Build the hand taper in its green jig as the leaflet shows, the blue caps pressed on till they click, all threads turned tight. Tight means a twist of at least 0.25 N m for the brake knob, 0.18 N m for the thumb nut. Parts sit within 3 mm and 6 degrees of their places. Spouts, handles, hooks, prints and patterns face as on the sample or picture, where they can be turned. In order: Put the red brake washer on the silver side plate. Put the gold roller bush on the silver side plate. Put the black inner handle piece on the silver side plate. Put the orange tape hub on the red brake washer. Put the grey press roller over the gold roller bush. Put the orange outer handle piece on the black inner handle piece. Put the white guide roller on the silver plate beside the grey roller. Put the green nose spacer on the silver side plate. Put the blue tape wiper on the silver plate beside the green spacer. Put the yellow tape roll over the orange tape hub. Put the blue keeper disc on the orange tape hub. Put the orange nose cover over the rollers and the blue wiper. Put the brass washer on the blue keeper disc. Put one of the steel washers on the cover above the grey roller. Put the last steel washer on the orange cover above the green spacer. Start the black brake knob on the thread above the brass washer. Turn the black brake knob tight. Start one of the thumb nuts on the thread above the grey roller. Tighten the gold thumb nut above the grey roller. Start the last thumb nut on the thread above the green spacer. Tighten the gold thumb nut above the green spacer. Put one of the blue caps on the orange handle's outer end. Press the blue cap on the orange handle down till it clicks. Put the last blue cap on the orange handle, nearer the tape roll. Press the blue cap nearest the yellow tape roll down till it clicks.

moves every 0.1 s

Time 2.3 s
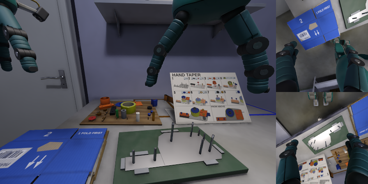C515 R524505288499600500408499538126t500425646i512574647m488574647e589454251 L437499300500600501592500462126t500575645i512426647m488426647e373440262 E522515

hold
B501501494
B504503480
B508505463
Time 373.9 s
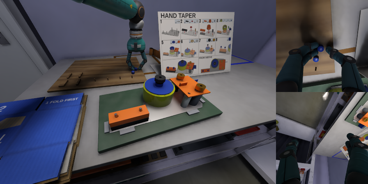C540 R582494255525594523433500574126t500425646i512574647m488574647e619439189 L496557376499600500600500496018t500518646i512483647m488483647e452479320 E528540

Lt500495500i500506500m500506500
Lt500495500i500506500m500506500
Lt500495500i500506500m500506500
Lt500498499i500502499m500502499
L500501500t500495498i500504498m500504498
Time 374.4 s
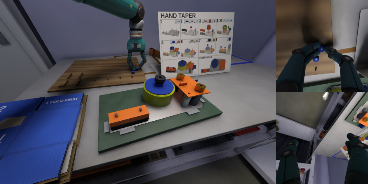C540 R582494255525594523433500574126t500425646i512574647m488574647e619439189 L496557377500600500600500496009t500515646i512488648m488488648e452479320 E528540

Lt500492496i500506497m500505497
hold
L500498500m500505498
L500493500t500493498i500506498
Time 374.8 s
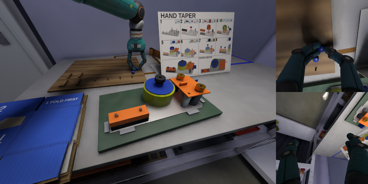C540 R582494255525594523433500574126t500425646i512574647m488574647e619439189 L496557376499600500600501496008t500514645i512488647m488488647e452479320 E528540

L500485499m500506498
L499477496
L498476486
L496481473
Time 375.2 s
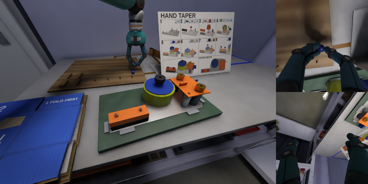C540 R582494255525594523433500574126t500425646i512574647m488574647e619439189 L496550375500600500600500496008t500514646i512488647m488489647e445473322 E528540

L494487462e463481503
L493490452
L493491445
L492493440
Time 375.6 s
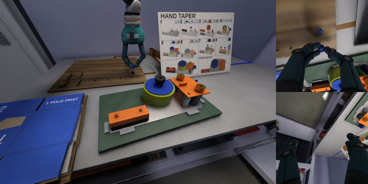C540 R585491249525594523433500574126t500425646i512574647m488574647e622437183 L497541349500600501600500496008t500514646i512488647m488489647e432463316 E528540

L492492439
L492492438
L492492439498500501500
L492492439
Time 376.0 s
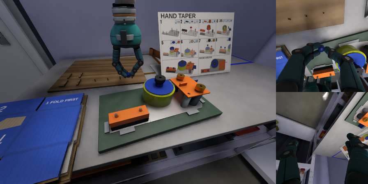C540 R585491249525594523433500574126t500425646i512574647m488574647e622437183 L494538326500600501600500496008t500514646i512488647m488489647e422458315 E528540

L493492439e493492498
L492493440e498493499
L492494442e502496501
L493497450
